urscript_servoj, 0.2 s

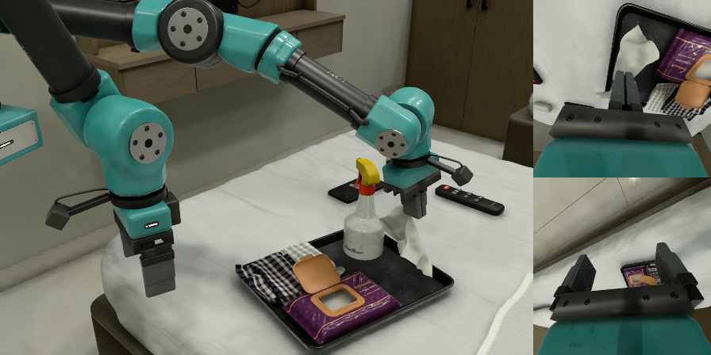R joints -21 60 111 -50 25 17, 573 0 734, 0 0 -100, -80 60 0, 94. L joints 14 84 31 -29 53 149, 844 444 654, 14 10 -98, -50 -85 -16, 1. Camera 999 -498 1170, -40 81 -44, 90 43 -2
servoj([-0.3725, 1.0469, 1.9403, -0.8730, 0.4298, 0.2898]) # right
rq_move(0) # right
servoj([0.2432, 1.4715, 0.5419, -0.4982, 0.9259, 2.6043]) # left
rq_move(252) # left

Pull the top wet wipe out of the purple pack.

servoj([0.2425, 1.5002, 0.5171, -0.5103, 0.9244, 2.6123]) # left
rq_move(255) # left
